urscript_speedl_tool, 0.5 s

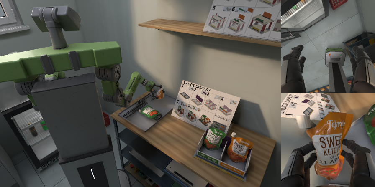R 135 803 1224, 80 53 -27, -59 69 -41, 49, tips 19 -24 147, 18 41 147, -18 43 147, -18 -23 147. L -708 725 1281, 0 100 0, 96 0 28, 126, tips 18 74 147, 18 -74 147, -18 -74 147, -18 74 147. Base. Camera 931, -3 54 84, 100 5 0

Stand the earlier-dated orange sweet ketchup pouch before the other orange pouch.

speedl(in_tool([0.011, -0.001, -0.015, 0.35, 0.14, -0.77]), a=5) # right
rq_move(186) # right
set_thumb([0.000, 0.000, 0.000]) # right
set_index([0.000, 0.000, 0.000]) # right
set_middle([0.000, 0.000, 0.000]) # right
set_ring([0.000, 0.000, 0.000]) # right
speedl(in_tool([0.000, 0.000, 0.000, 0.00, 0.00, 0.00]), a=5) # left
rq_move(0) # left
set_thumb([0.000, 0.000, 0.000]) # left
set_index([0.000, 0.000, 0.000]) # left
set_middle([0.000, 0.000, 0.000]) # left
set_ring([0.000, 0.000, 0.000]) # left
set_base([0.000, 0.000, 0.000])
